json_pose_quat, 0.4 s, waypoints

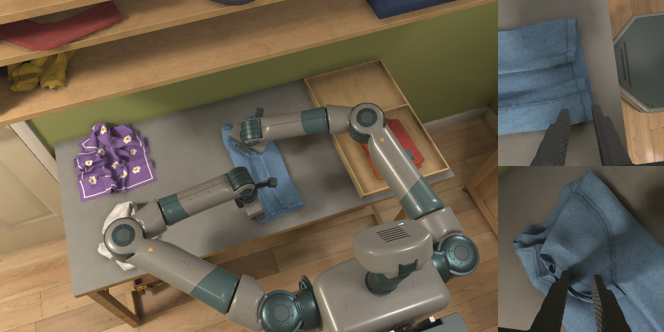R 707 135 829, 37 0 -93, -66 -70 -26, 30. L 436 168 854, 0 -24 -97, -100 -4 1, 31. Base. Camera -106 368 2191, 47 -14 -87, -30 -95 -1
{"right": {"position": [0.707, 0.135, 0.829], "rotation": [0.072, -0.907, 0.377, -0.175], "gripper": 0.030}, "left": {"position": [0.436, 0.168, 0.854], "rotation": [0.088, 0.715, -0.689, 0.084], "gripper": 0.031}, "base": [0.000, 0.000, 0.000]}

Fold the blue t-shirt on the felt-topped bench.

{"right": {"position": [0.702, 0.144, 0.829]}, "left": {"rotation": [0.088, 0.714, -0.689, 0.085]}}
